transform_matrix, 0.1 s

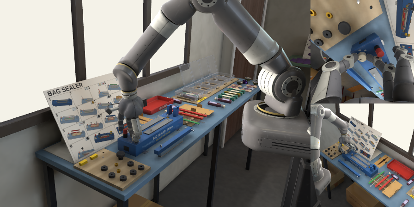R 578 26 68, -6 -12 -99, 63 -77 5, 21, tips 0 -23 175, 30 95 177, 0 21 178, -30 94 177. Base. Camera 195 1032 595, 27 -90 -34, -96 -29 3
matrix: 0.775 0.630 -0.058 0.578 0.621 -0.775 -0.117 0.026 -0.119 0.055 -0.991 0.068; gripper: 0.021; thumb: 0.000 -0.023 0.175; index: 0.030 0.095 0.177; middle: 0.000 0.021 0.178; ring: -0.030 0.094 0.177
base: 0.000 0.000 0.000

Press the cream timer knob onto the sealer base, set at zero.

matrix: 0.775 0.630 -0.057 0.578 0.621 -0.775 -0.117 0.026 -0.118 0.055 -0.992 0.063; gripper: 0.006; thumb: 0.000 -0.010 0.170; index: 0.030 0.094 0.177; middle: 0.000 0.001 0.170
